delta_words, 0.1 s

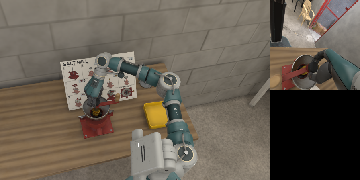R -83 1145 771, 0 100 1, -43 1 -90, 40, tips 16 19 124, 25 74 126, 6 74 126, -10 42 56, -22 42 51. Base. Camera 2153, 8 80 60, 100 -10 0

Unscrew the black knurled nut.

R down 1 near 1 cw 27 open 7t499497500i499504500m500505499r500499506l501498504 B500500500
